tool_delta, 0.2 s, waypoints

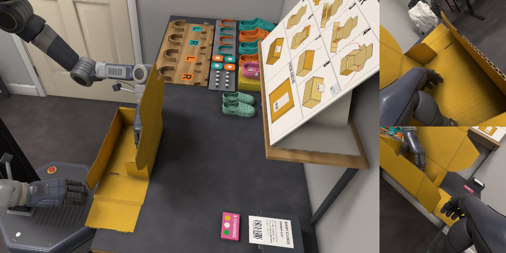R -339 798 445, 26 94 22, 94 -30 18, 62, tips 15 9 124, 21 86 126, 4 86 125, -13 85 122, -28 88 110. L -151 821 697, 6 100 0, 8 0 100, 87, tips 14 1 125, 21 -99 125, 3 -103 124, -13 -98 121, -28 -98 106. Base. Camera 1618, 2 73 68, 100 -2 0

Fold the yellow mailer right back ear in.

R512474502501490484501t500499500i500500499m500501500r500500500l500500500 L503502511498501501485t501493501i500506501m501501501r500500500l500501500 B500500500
